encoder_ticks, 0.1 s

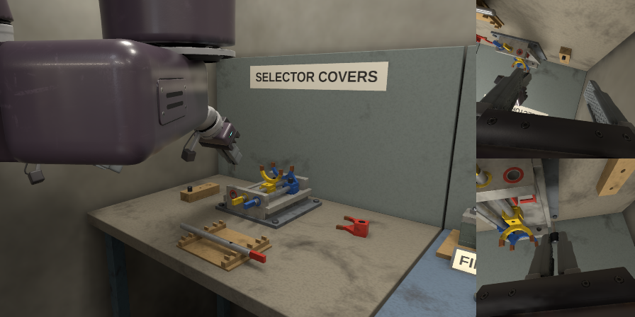R joints -11 67 5 93 53 -35 -15, 601 -186 136, 62 -35 -71, 49 87 1, 12. L joints 10 40 59 79 -61 -58 9, 472 92 145, 54 -66 -53, 72 68 -12, 94. Torso joints 850. Camera -311 -296 345, 97 10 -22, 11 -99 -1
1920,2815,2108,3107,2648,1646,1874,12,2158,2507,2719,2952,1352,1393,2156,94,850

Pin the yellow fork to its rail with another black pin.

1975,2790,2141,3147,2593,1614,1930,6,2158,2507,2719,2952,1353,1394,2156,94,850
